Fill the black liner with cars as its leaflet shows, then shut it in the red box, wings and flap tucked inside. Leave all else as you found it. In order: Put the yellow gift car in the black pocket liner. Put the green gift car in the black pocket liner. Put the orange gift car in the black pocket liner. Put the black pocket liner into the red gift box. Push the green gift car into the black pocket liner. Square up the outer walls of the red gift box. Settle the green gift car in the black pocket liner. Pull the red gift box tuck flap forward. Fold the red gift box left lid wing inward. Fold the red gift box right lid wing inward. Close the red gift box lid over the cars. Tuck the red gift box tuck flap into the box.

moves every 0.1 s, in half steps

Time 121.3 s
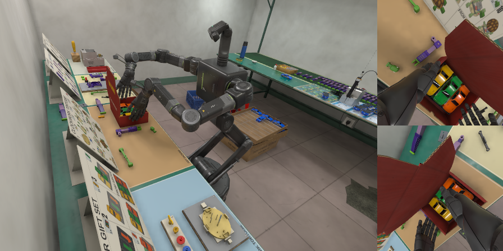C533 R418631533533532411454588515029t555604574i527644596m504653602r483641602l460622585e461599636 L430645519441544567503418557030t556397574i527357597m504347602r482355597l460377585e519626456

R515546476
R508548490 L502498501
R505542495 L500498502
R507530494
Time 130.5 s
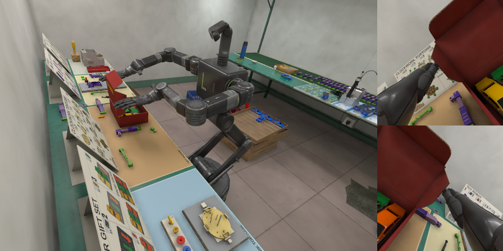C533 R389645567467590473427457447028t554605574i527643597m504653602r483645598l460622585e474599650 L436645490461590482581543541029t556396574i527357597m504347602r482355598l460377585e522608442

R532498478502486501500t508497499 L500500535500514498500
R520500481502480500500t506497500 L497498521500522498500t506503500
R506500484502474500500t508497500 L493498506500526500500
R497498486502472500500 L491498498500526500500t506503501
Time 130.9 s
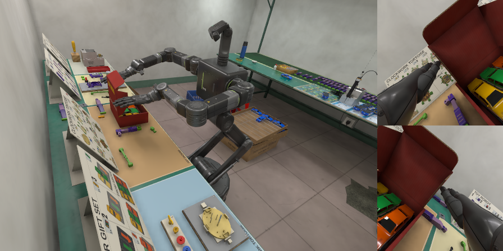C533 R392645564471591469434458438029t555604573i527643597m504653602r483645598l460622585e474598650 L435645493459591488585542530030t556396574i527357597m504347602r482355598l460377585e523608442

R493498487500472500500 L489500497500528500500e515490478
R489498490500470500500t506497501 L488500493500530500500t505502500e519488475
R487498491500468500500t505497501 L487500491500532502500t503501500e522490474
R487496489500464502500t503498501e473522472 L487498489500534502500
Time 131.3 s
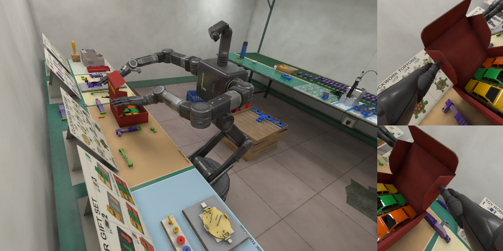C533 R389645562479591463449458425030t559603574i527643597m504653602r483645598l460622585e470600646 L432645492457590497590543511031t558397574i527357597m504347602r482355598l460377585e527606436

R484498485500458500500t503498501 L485500487502542500500t501501500
R484502483498450500500 L481500488502550500500t502501500
R490502486498448500500t502499500 L486504493502552501500t501501500
R502508491498450500500t501500499 L497506503503548503500t502501500
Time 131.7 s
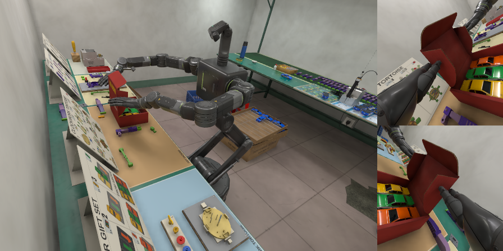C533 R386646559495589456481456413031t559602575i526643597m504653602r483645598l460622585e461607636 L428647491459590515587544477031t559397574i526357596m504347602r482355598l460377585e531601431

R517512502496464507500 L511510512498534509500t502501500
R529518509494480516500 L523516519491520514500t499500501
R534524514489492523500 L532524523485510522500t496498500i502500501
R532526515486498528500i503500500e534522539 L530526522482502527500i503501501
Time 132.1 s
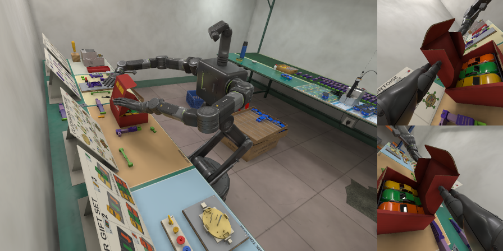C533 R391650561490584447498447415032t560602574i525644596m504654602r483645598l460622585e462611635 L432650494449585515576552462032t558398575i524354594m504347602r482355597l460377585e535606429

R528528512485500532500e536528537 L525528519479500532500t500499499
R521530509482500535500t499501499i503499501e534534529 L520530516477500534500t498499499i504502502
R518534506480500538500i503499502e531544519 L517534512476500535500i505502502
R515534504482500537500t498501499e531556509 L513534511477498534500t497498499
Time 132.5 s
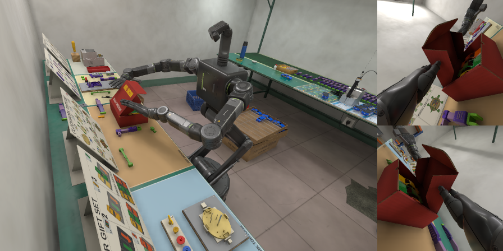C533 R394656562471570435513436424033t561602574i526645595m504654602r483645598l460622585e469618641 L435656495430571503562563453030t558397574i525357598m504347602r482355597l460377585e543630431

R511530503483500533500t497502500i503498502e529560501 L508532508479498532500t498499500i506500500
R509526504488500526500i503499501e522552497 L508528506481500525500t497499500
R503506512502494510500e507522494 L509510502484506502500t496498500
R502482524517488494500t494503500i502499501e491488496 L511490502487514479500i505500499
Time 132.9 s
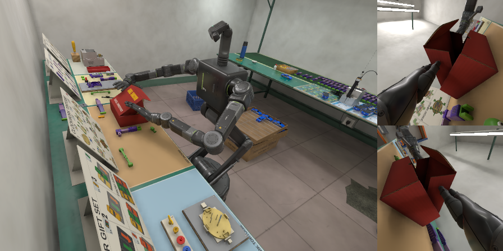C533 R395659564463561430524434429032t560602574i528645596m504654602r483645598l460622585e473628641 L436660496422562498553565446030t557396574i526356596m504347602r482355598l460377585e548642435

R513466536525488484500t493503500i501498502e495464512 L511478495487518464500i505500499
R529462542527492477500t494503500i499499501e509456529 L515480492488520458500i504501499
R540458546527496475500t498501500i498500500e517452537 L515476492488520458500i504500498
R545458543525500475500t501500500e522444540 L513476495488520458500t500499500i503500497
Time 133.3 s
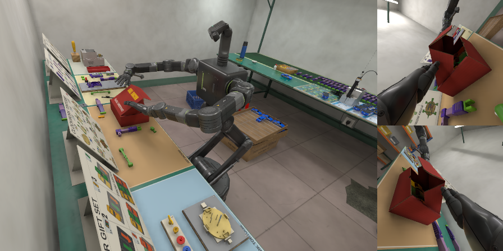C533 R400653573478578441519444419028t553605574i528643597m504654602r483645598l460622585e474619646 L439657495442581503559544432028t554395574i528358599m504347602r482355597l460377585e537605427

R551458539525504475500e520424540 L511476495488518460500t501501500i502499496
R555454540526504473500t499500500e522390538 L506476492489518462500i502498495
R564448542527504469500t497501500e521352528 L502476489489518464500t501501500i501497495
R574450535525506469500e529348516 L501476487491514471500i501500499
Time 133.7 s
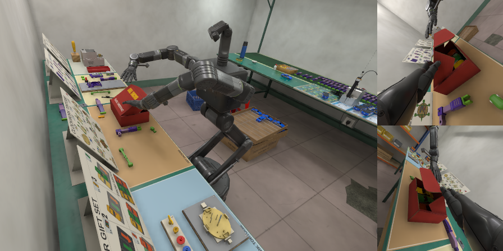C533 R413643584496592460505461408028t554605574i527643597m504654602r483645598l460622585e479595654 L440652494469595502558520421031t557397574i529354592m504347602r482355597l460377585e525565448

R583462521516506473500t499500500e543392514 L504486493494506485500t499499500i500501501
R591472511507508478500t502499500e557440523 Lt498499500i500502503
R599482503504508481500t503499500e567466529 Lt499500500i500502503
R596496489502508483500e560486527 Lt501501500i500502504
